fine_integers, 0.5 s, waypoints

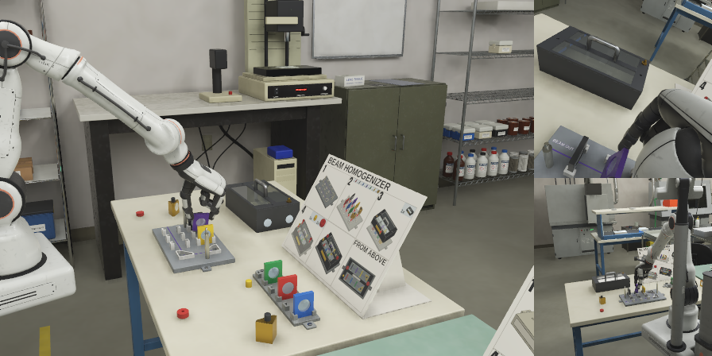R 572 -59 88, -4 25 -97, 96 -27 -10, 23, tips 21 36 176, 22 97 178, 9 64 89, -14 61 79, -31 60 72. Camera -135 -1315 625, 58 76 -29, 80 -60 0
57184,-5856,8832,-23295,-17464,-1813,2295,2146,3621,17629,2152,9725,17797,914,6367,8887,-1398,6119,7932,-3106,5950,7206

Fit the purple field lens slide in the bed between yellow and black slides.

57387,-6222,8565,-23288,-17463,-1808,740,2339,5997,16988,2473,7300,17107,911,6370,8877,-1418,6159,7900,-3010,5866,7346
